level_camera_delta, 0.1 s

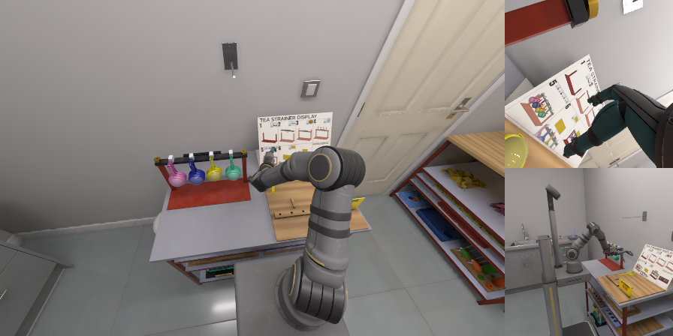R 101 569 580, 42 73 55, 2 -61 79, 81, tips 12 -9 103, 17 84 106, 3 87 106. Base. Head -8 47. Camera 1554, 0 73 68, 100 0 0

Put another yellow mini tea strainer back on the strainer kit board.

R446452477524469469500t500500501i500503499m500500500 B500500500
